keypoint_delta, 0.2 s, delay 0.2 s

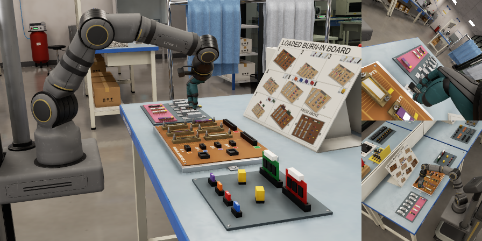R 32 309 1316, 0 100 0, -25 0 97, 11, tips 12 28 104, 17 50 105, 3 51 105. Base. Camera 1185, -1 26 96, 100 3 0

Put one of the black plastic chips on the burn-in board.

R545513410497500509502500488t501516494i500489496m500495498
